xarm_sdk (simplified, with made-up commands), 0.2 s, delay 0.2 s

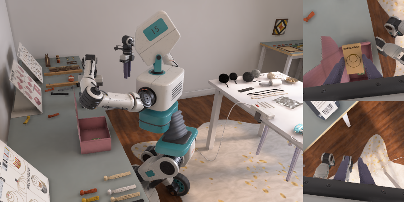R 384 -186 202, 0 1 -100, 0 -100 -1, 30. L 356 276 200, 8 0 -100, -76 -64 -6, 56. Base. Camera -509 1331 907, 37 -81 -46, -90 -43 4
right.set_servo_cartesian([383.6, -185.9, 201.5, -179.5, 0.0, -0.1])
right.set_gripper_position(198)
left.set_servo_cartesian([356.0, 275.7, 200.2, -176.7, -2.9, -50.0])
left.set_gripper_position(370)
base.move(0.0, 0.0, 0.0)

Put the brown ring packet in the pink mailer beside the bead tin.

right.set_servo_cartesian([383.6, -186.1, 201.8, -179.6, 0.0, -0.1])
left.set_servo_cartesian([323.7, 297.3, 96.8, -179.9, -0.3, -48.0])
left.set_gripper_position(306)
base.move(-0.1, 0.0, 0.0)
